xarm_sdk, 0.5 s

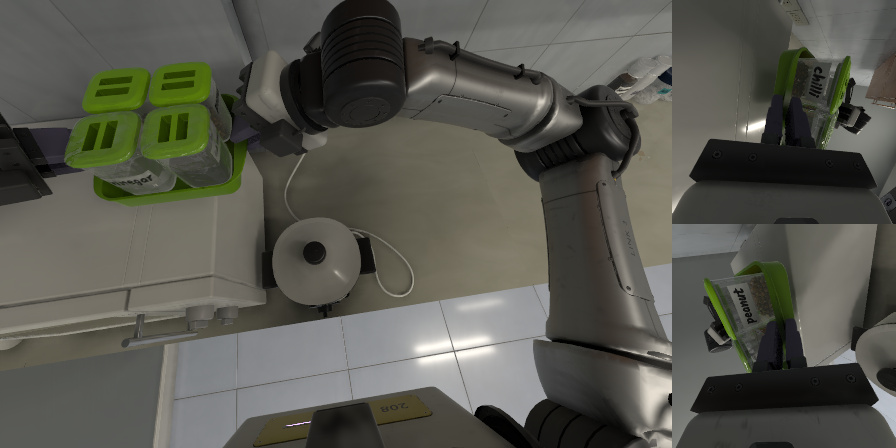R 452 79 1198, 26 79 -56, -2 -57 -82, 8. L 450 279 1199, 49 -71 -51, 2 -57 82, 8. Base. Camera 214 -7 1431, 36 -5 -93, -14 -99 0
right.set_servo_cartesian([452.3, 79.1, 1197.6, -124.1, -7.7, -12.7])
right.set_gripper_position(76)
left.set_servo_cartesian([449.8, 278.6, 1198.9, 121.7, -15.6, 25.3])
left.set_gripper_position(76)
base.move(0.0, 0.0, 0.0)

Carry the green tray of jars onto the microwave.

right.set_servo_cartesian([454.2, 79.4, 1198.0, -124.2, -7.7, -12.6])
right.set_gripper_position(3)
left.set_servo_cartesian([452.7, 277.2, 1200.0, 121.7, -15.7, 25.2])
left.set_gripper_position(2)
base.move(-1.0, 93.8, 0.0)
